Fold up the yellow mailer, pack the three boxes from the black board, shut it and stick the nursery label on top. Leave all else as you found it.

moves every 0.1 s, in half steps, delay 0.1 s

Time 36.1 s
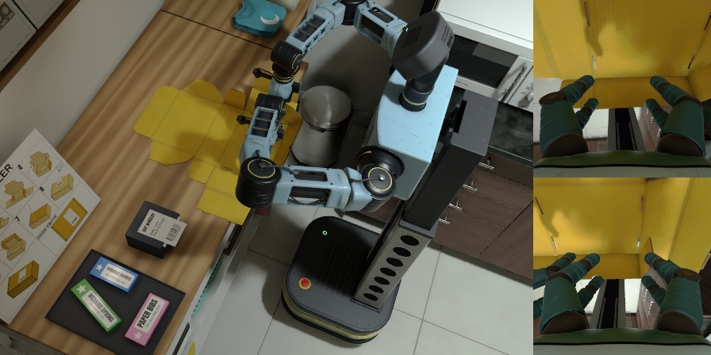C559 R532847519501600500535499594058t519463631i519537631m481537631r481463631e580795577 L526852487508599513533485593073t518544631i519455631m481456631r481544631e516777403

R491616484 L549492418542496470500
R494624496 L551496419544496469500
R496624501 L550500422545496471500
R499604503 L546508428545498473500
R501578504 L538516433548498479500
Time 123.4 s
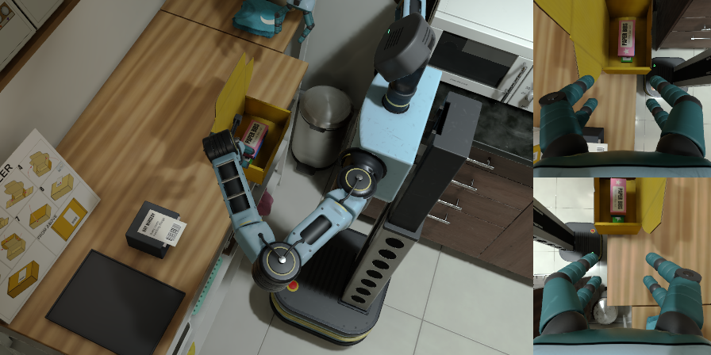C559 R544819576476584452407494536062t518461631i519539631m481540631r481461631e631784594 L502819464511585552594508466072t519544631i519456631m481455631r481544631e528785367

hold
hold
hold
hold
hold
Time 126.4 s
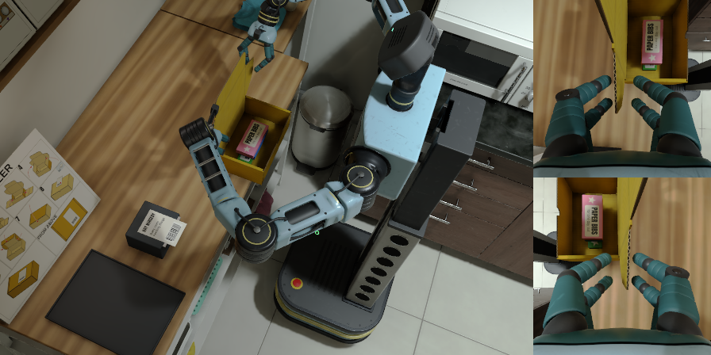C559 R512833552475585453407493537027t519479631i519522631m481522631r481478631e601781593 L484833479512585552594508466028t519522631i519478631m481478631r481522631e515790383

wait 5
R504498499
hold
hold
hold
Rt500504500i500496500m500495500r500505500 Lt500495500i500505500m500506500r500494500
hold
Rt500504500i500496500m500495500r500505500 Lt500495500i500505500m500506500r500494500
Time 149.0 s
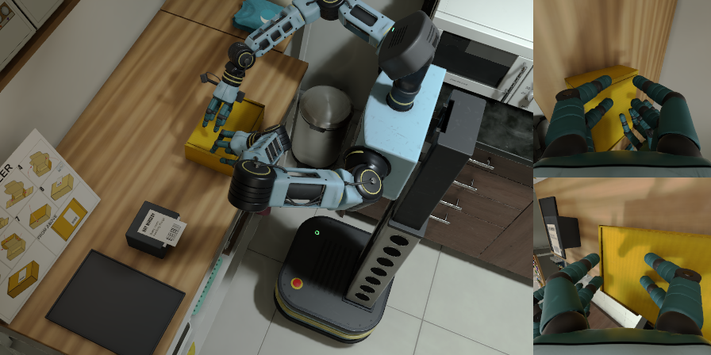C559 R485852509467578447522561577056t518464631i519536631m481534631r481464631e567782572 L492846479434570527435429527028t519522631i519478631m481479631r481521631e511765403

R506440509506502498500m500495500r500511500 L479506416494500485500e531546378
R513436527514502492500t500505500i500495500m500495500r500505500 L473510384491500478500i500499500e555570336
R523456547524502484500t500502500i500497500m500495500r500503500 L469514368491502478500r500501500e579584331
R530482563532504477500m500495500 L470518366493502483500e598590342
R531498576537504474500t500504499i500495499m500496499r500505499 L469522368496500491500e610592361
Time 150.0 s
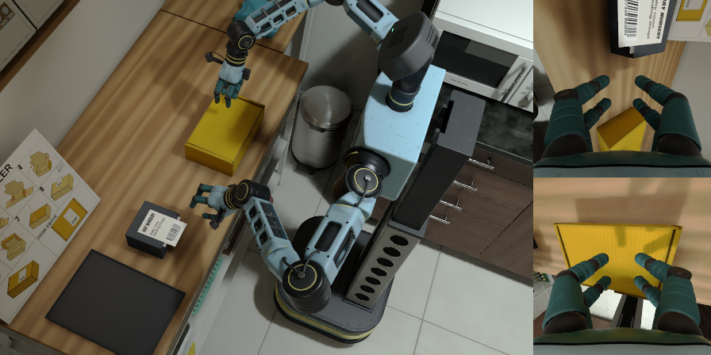C559 R495846532488598482536521591034t518475631i519525631m481525631r481475631e568766569 L479855432437574526432432527032t519524631i519476631m481476631r481524631e549791354

R529508572535504475500e487502484 L479536377510494537500e655576472
R523506558529504480500e489506489 L485528409510496530500e634592491
R516502539521502487500 L496520452e590578503
R508500520 L500510485
hold
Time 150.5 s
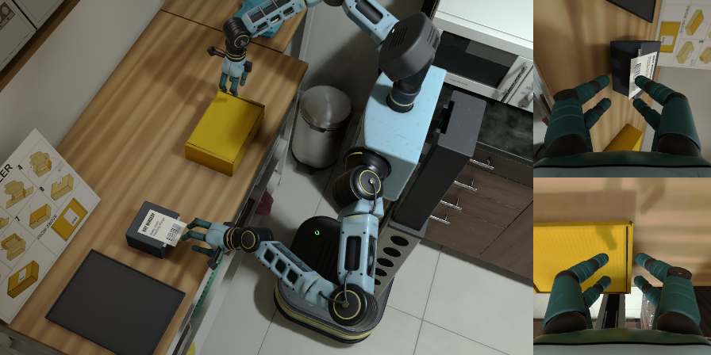C559 R499847542500600499540501592034t518475631i519525631m481525631r481475631e567766567 L476860415425560528444420521033t519524631i519476631m481476631r481524631e571804351

L500500500501500502500
hold
hold
hold
hold
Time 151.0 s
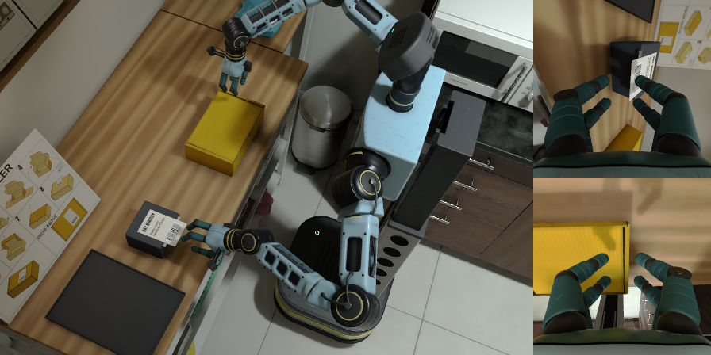C559 R499847543500600501540499592034t518475631i519525631m481525631r481475631e567766567 L475860415424559528445419521033t519524631i519476631m481476631r481524631e572805351

R503500501 L503498503
R503502503 L503496503
hold
R505500502
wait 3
L477502507496500491500t500494500i500505500m500506500r500495500
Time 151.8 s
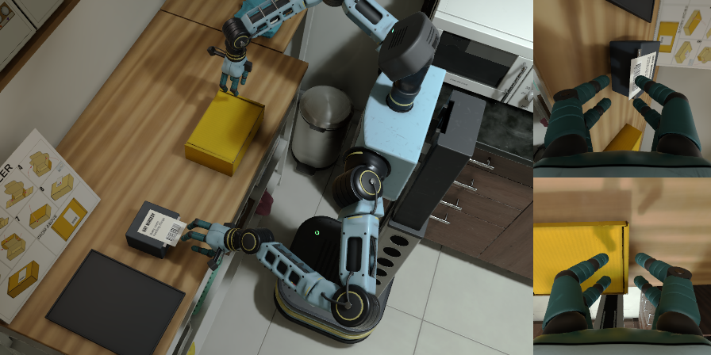C559 R499847543500600501540499592034t518475631i519525631m481525631r481475631e567766567 L475860416424559528445419521033t519524631i519476631m481476631r481524631e572805351

L451506513493500483500e394448504
L437504519493502483500t500494500i500505500m500506500e374434509
L440502522t500494500i500505500m500506500r500495500e388440517
L460500518499500496500t500494500i500505500m500506500e428460514
Lt500494500i500505500m500506500r500496500
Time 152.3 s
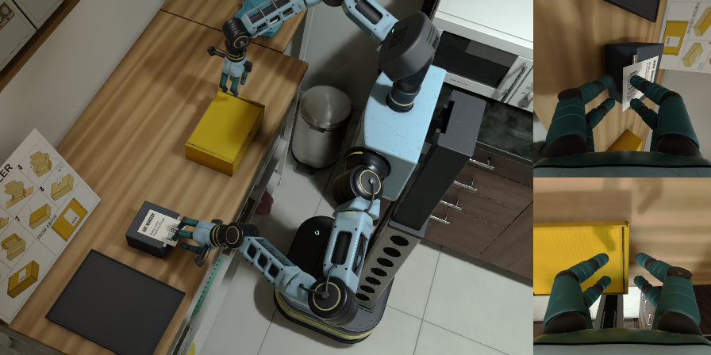C559 R499847543500600501539499592034t518475631i519525631m481525631r481475631e567766567 L466861418430566527439425523018t519516632i519482631m481484631r481518631e553795353

Lt500494500i500505500m500506500r500496500
Lt500494500i500505500m500506500r500496500
Lt500494500i500505500m500506500r500496500
Lt500495500i500505500m500506500r500496501
Lt500499499i500506500m500501499r500496500
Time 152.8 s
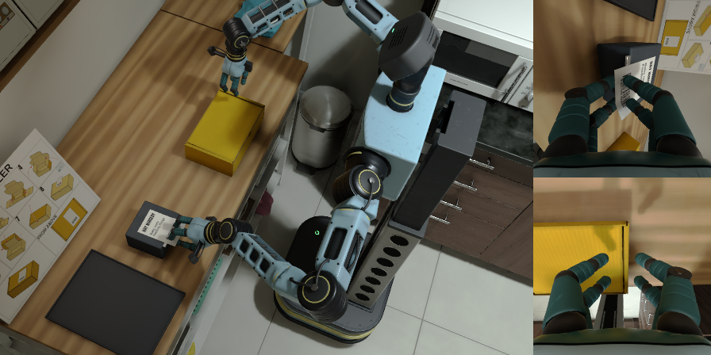C559 R499847543500600501540499592034t518475631i519525631m481525631r481475631e567766567 L464861419429566527439424523004t519508632i519489631m481491632r481513631e552794353

Li500500499m500501499r500495500
Lr500494500
L503498501t500497499i500504499m500503499r500498499
L506492500t500490496i500517493m500516493r500488494
L513480499t500482491i500528485m500528484r500477486
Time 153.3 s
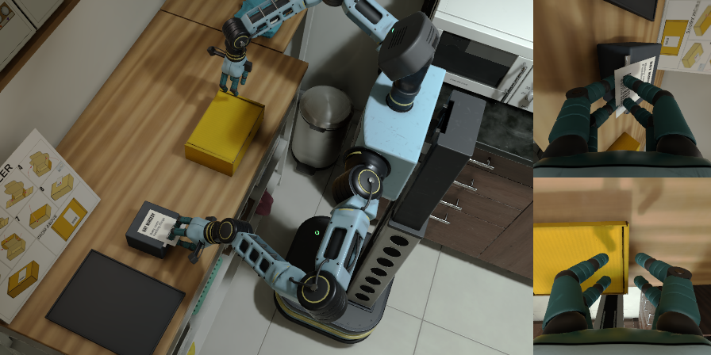C559 R499847543500600501540499592034t518475631i519525631m481525631r481475631e567766567 L464861419429565527439424523002t519508631i519490631m481491632r481509632e552794353

L530452499t500477487i500531480m500532479r500470480e540498486
L547424505499500498500t500477486i500527482m500528480e552492484
L550412538499502498500t500478487m500526482e522488491
L537420580499504496500i500525483
L519436617498506494500
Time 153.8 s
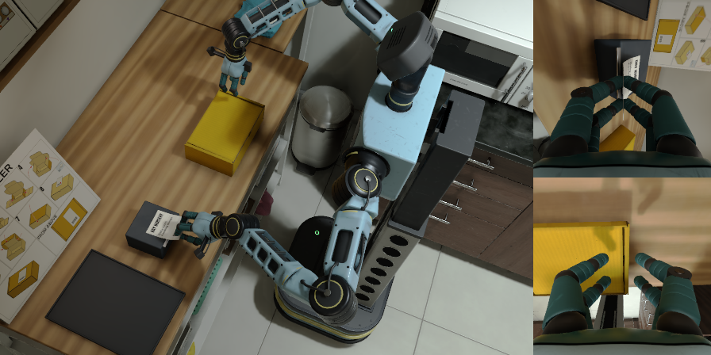C559 R500847543500600501540499592034t518475631i519525631m481525631r481475631e567766567 L471848423430566527438425524000t518506630i519496630m481497630r481507630e557793351

L511448636497506493500
L518456641
L529462641499504496500
L541470641499502498500e373448592
L548478642e376448615
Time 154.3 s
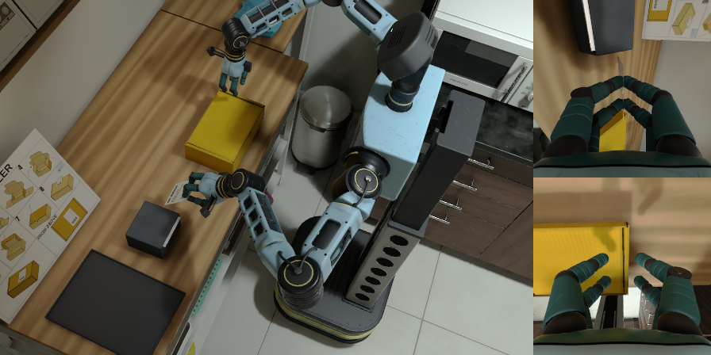C559 R499847543500600501540499592034t518475631i519525631m481525631r481475631e567766567 L474840450434569528436428527000t518506630i519496630m481497630r481507630e532785363

L555486642e385452626
L560494640501502502500e399466640
L566500637501502504500e413478647
L572504635503502507500e427482661
L574508632504500509500e441490670
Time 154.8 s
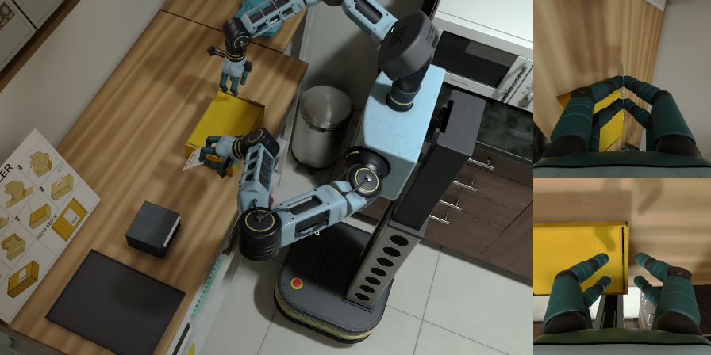C559 R499847543500600501540499592034t518475631i519525631m481525631r481475631e567766567 L484839476433569528437427527000t518506630i519496630m481497630r481507630e512778391

L579512632506500510500r500470480e457502672
L580514629507502512500e475516669
L580518629507502512500e492528669
L575528627507502512500e508538665
L567538619506502510500
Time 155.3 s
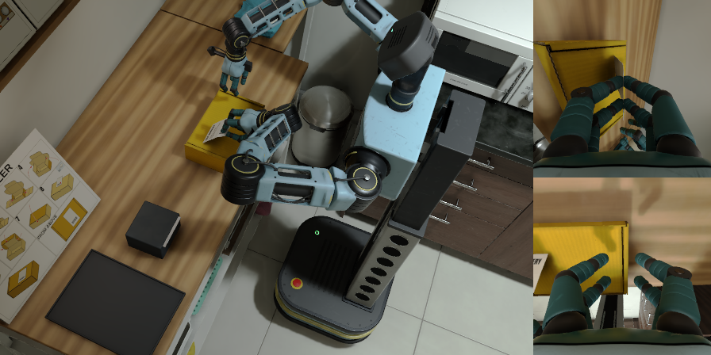C559 R499847543500600500539499592034t518475631i519525631m481525631r481475631e567766567 L500842504427562530443421524000t518506630i519496630m481497630r481507630e506781425

L550532586
hold
hold
hold
L501500497
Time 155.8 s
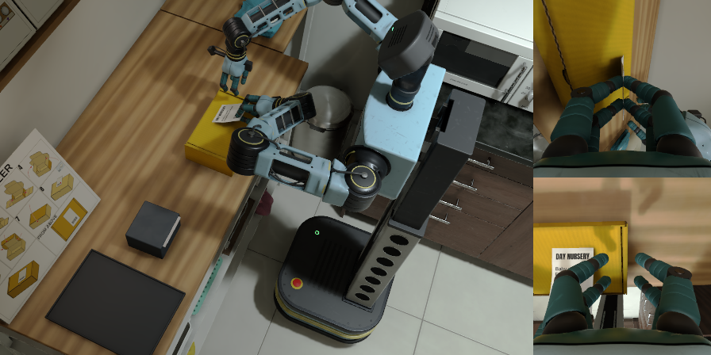C559 R499847543500600500539500592034t518475631i519525631m481525631r481475631e567766567 L506846516426559531446419523000t518506630i519496630m481497630r481507630e509785438

Li500525484m500525483r500470479
R494500479 L500508500
R478504444 L499520498
R464506411501498502500 L499534498499500498500
R456508391 L499540496
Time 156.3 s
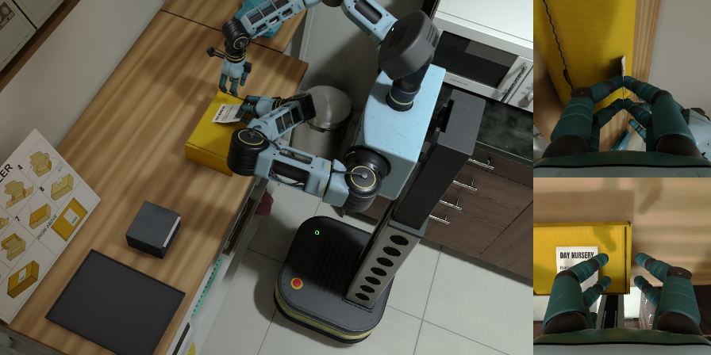C559 R497847539500600500539500592034t518475631i519525631m481525631r481475631e563767563 L506848516426559532446419523000t518506630i519496630m481497630r481507630e509787439

R461522397 L499538496499500496500
R472548421
R486560450500500504500
R494552474 L502504499
R500536489 L500504500
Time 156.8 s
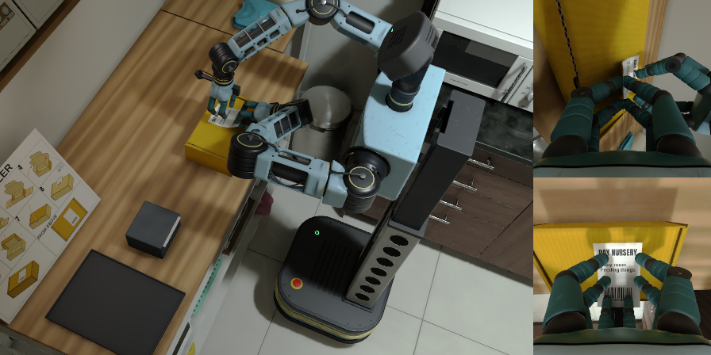C559 R490855522500600501539499592034t518475631i519525631m481525631r481475631e556773552 L506854515427560531444420523000t518506630i519496630m481497630r481507630e509789439

R501524497 L498504501
R504520499 L498502501
Rr500499500
Rm500499501
hold
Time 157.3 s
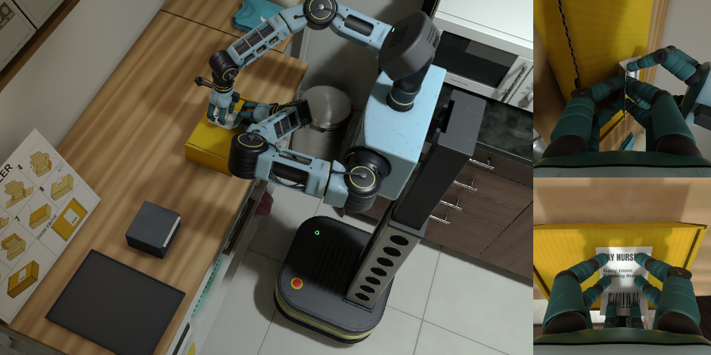C559 R490857522499600501539500592034t518475631i519525631m481526630r481476630e556775551 L505855515427561531444421524000t518506630i519496630m481496630r481507630e509790439

Li500524485
hold
Rm500499502r500498501
hold
Rm500498502 L500500500500500500500
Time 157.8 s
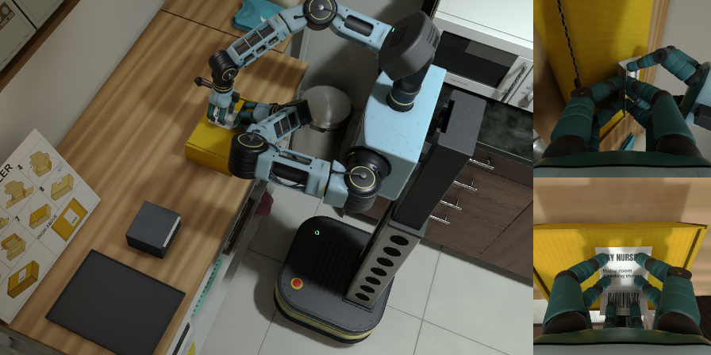C559 R490857522499600501539499592034t518475631i519525631m481525631r481475631e555775551 L505855515427561531444421524000t518506630i519496630m481496630r481507630e509790439

Rr500498502
hold
hold
Rm500499501
hold
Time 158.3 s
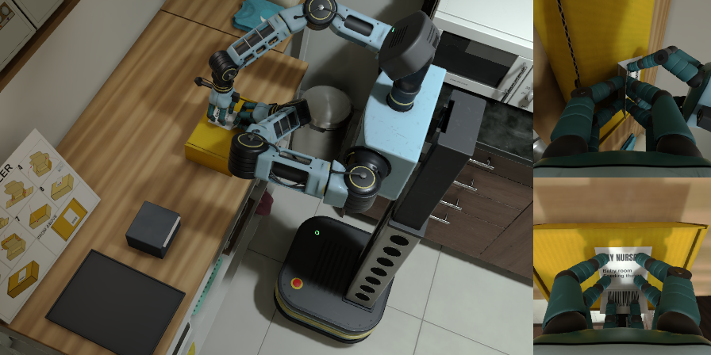C559 R490858522499600501539500592034t518475631i519525631m481525632r481475632e556775551 L505856516427561530444421524000t518506630i519496630m481496630r481506630e509790439

Lt500484491i500518490m500520488r500477485
Rr500498500 Lt500495497i500505497m500506496r500492496
Lt500503500i500497500m500497500r500503500
Rm500499500 Lt500505500i500495500m500496500r500505500
Lt500507500i500494500m500495500r500507500
Lt500508500i500492500m500492500r500508500
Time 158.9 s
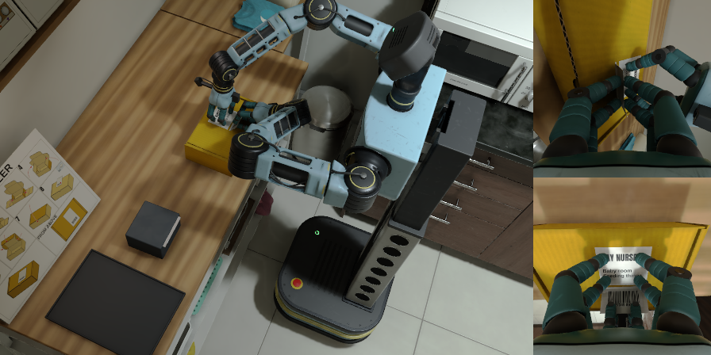C559 R490858522499600501539500592034t518475631i519525631m481525631r481475631e555775551 L505855516427561531444421524005t518511630i519490630m481491630r481511630e509790439

Li500493500m500492500r500505500
Lt500503501i500494501m500495501r500502501
Li500495501m500499501
Rt500500501
Rm500499500 Lt500499500i500498501m500501500
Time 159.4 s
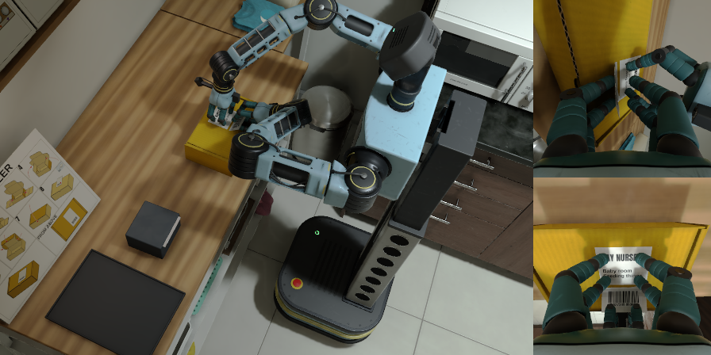C559 R490858522498600501539500592034t518475631i519525631m481525631r481475631e556775552 L505855516427561531444421524017t518516631i519483631m481484631r481515631e509790439

Ri500501501 Li500499501
R503512501499500498500 Li500500501
Rr500498500
Rt500499500 Li500500501
Rr500499500
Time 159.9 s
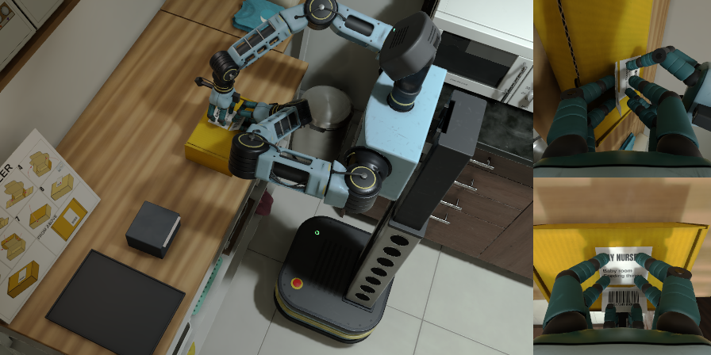C559 R490858522498600501539500592034t519475631i519525631m481525631r481473631e556775552 L505855515427561531444421524015t518516631i519484631m481484631r481515631e509790439

Rr500501500 Li500500501
L504498499
Rr500502500 L511494496499500498500
Rt500499501 L517492493498500494500
L522490491497500493500
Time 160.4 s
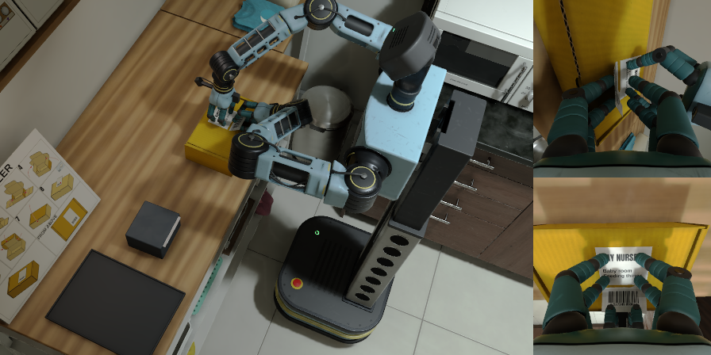C559 R490858522498600501539500592034t518475631i519525631m481525631r481474631e556775552 L506854515428562530443422524016t518516631i519483632m481482632r481515631e509790439

Rr500502500 L530488488496500489500i500502499
L541486484494500485500m500504498
Rt501498501 L548484481493500481500m500505498
L551486482492500480500m500506497
L545488484494502481500m500507497
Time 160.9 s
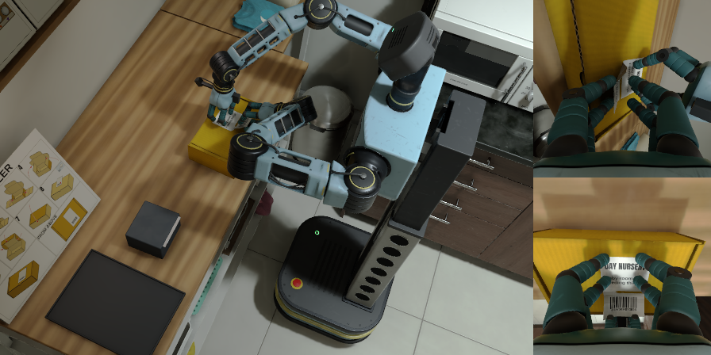C559 R490858521498600501539500592033t518476631i519525631m481524631r481476631e556774552 L512853512433569527436428527015t518516631i519485632m481481633r481515631e509789438

Rt501497500r500499500 L533490491m500507496
R501512502m500501500
R501512502
Rt500498500 Lm500500499
Rm500502500 Lm500498501
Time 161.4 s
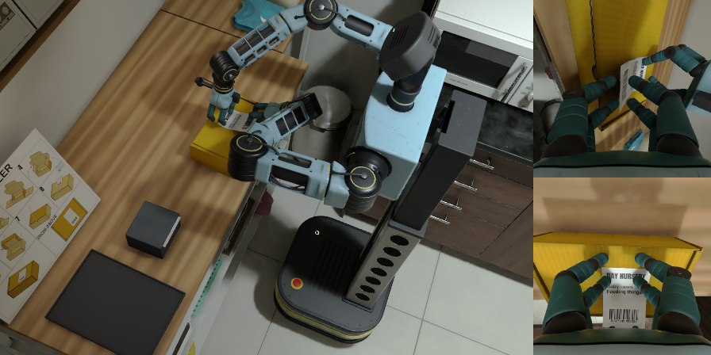C559 R490858521498600501539500592034t519475631i519524631m481524631r481476631e556775551 L516852511437573527432432528015t518516631i519485632m481488629r481515631e509789437

Lm500497502
Rr500498500
Ri500502501 L497502499m500498501
Rt499499501m500502501r500498501 L497502497
hold
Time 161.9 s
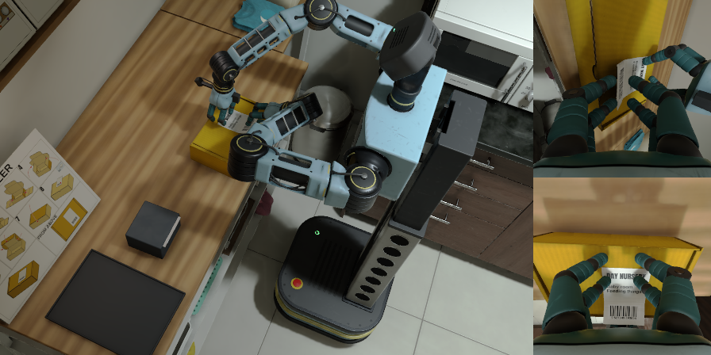C559 R490858521498600501539500592034t519474631i519524631m481525631r481475631e556775551 L516852511437573527432432528015t518516631i519485632m481485631r481515631e508789437

L497502499
Ri500502501
hold
hold
Ri500503501
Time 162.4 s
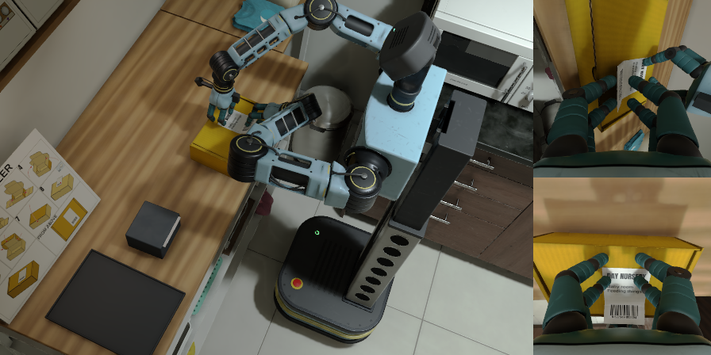C559 R490858521498600501539500592034t519475631i519525631m481525631r481476631e556775552 L516852511437573527432432528015t518516631i519485632m481485631r481515631e508789437

R507512501m500502501r500497501 L505496491499500498500t500509500i500491500m500490500r500509500
R517510500499502498500 L517488467495502493500i500490500r500510500
R529510497499506498500 L520478442491502484500
R539508495499508498500 L508472423488504475500t500503500
R544508491500508500500t499500500i500503500r500498500 L489468414485506467500
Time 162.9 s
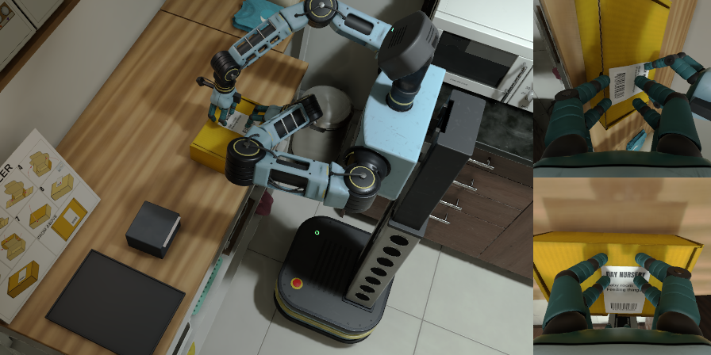C559 R493858521498600501542500591036t518474632i519525631m481525631r481474632e557773553 L517849502445580524427440532033t518525631i519475632m481476631r481525631e507787430

R545508488r500499500 L470466409483506464500e494462371
R542508485t500501499 L455468404484506465500
R542508485i500499500 L445470399485504467500
R541510484500500500500t500502500i500498500r500501500 L437474396485502469500
R541510484501500502500t500501500 L433476391486500471500
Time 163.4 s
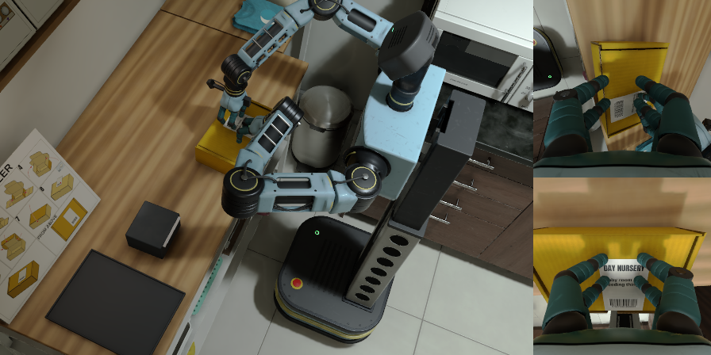C559 R500858518497600501543500590036t518475631i519527631m481525631r481473631e559769556 L509844484464591517418460540034t518525631i519475632m481475631r481525631e507782403

R541510484i500498500 L428476391487500473500
R542510485501500502500i500497500 L426476392488500475500
R542512485r500501500 L426476392488500475500
R542512485501500502500i500497499 L426476392488500475500
R538508487m500503501r500502500 L436480405488500477500
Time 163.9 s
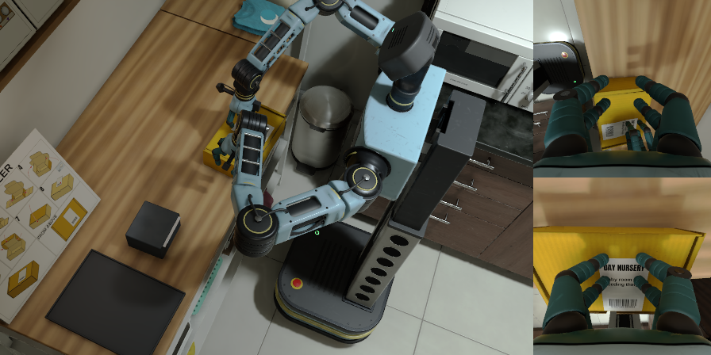C559 R507858515496600502543500590034t518475631i519526631m481525631r481474631e561765557 L495840462481598510412479543034t518525631i519475632m481475631r481525631e516782382

R529494491 L457486435
R517478495i500499500
R509464501i500501500
R507448508m500499500
R514432524499500498500
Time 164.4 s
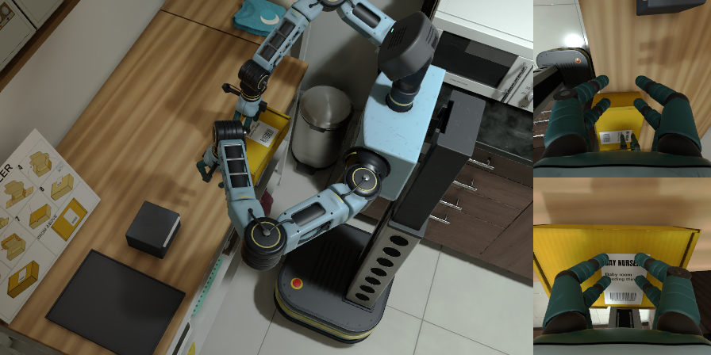C559 R510852514496600502543500590033t518475631i519525631m481527632r481475631e563762558 L489838454488599507411486543034t518525631i519475632m481475631r481525631e519782377

R523424547499500496500m500498499e543462537
R535438572r500499500 Le499492503
R546458594499500496500
R552474608499500496500
R554482614498500494500e577512583
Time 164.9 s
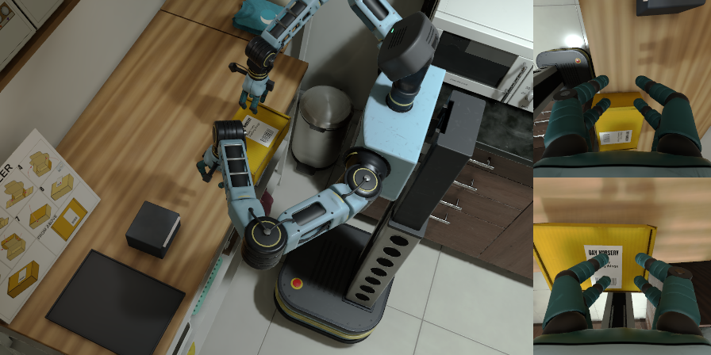C559 R516842528497600501543501590034t518475631i519525631m481525631r481475631e574756569 L489838454488599506411486543034t518525631i519475632m481475631r481525631e519781378

R555484616e581524584
R555486616e585540582
R556486618500500496500e588542575
R550488603e580542560
R536492569
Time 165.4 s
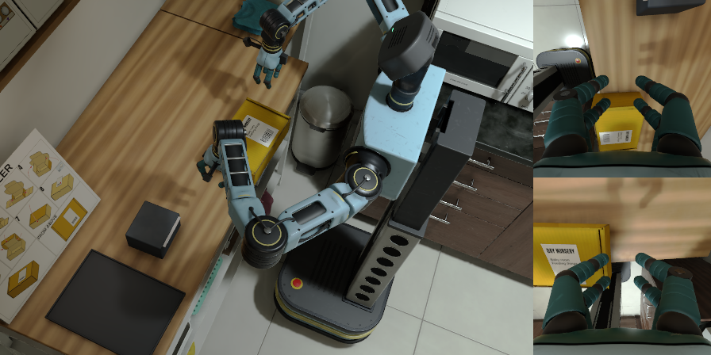C559 R526839550499600500543501590034t518475631i519525631m481525631r481475631e592762585 L489838454488599506411486543034t518525631i519475632m481475631r481525631e519781378

R521498537
L501500497
R503500503
hold
hold
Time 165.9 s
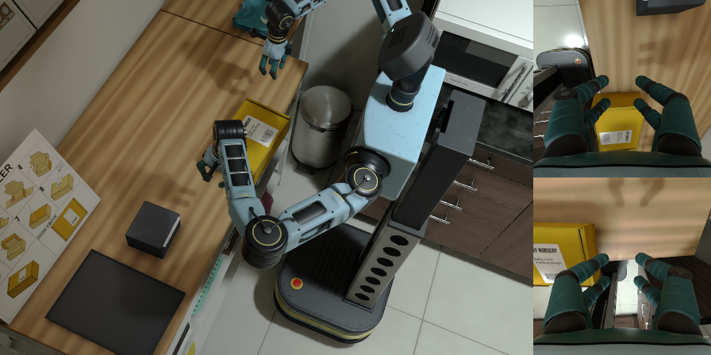C559 R529839555500600500543500590034t518475631i519525631m481525631r481475631e595764588 L489838454488599506411486543034t518525631i519475632m481475631r481525631e519781378

hold
L504498500
L506498500
hold
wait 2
R498506458 L502498499
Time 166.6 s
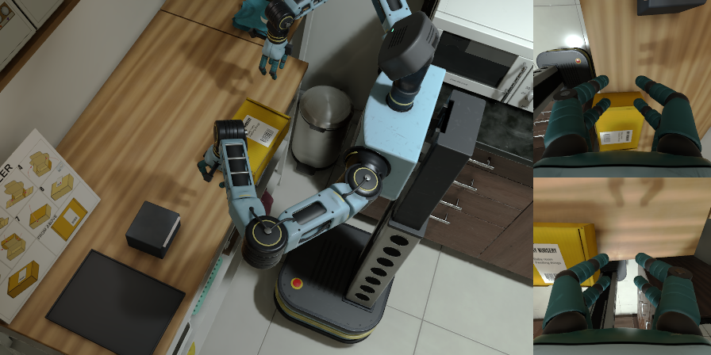C559 R529839555500600500543500590034t518475631i519525631m481525631r481475631e595764587 L490838454488599506411486543034t518525631i519475632m481475631r481525631e519781377

R494514416500502500500
R493520380
R491524366
R492524361498502501500e416490441
R492524363498502501500e414492431
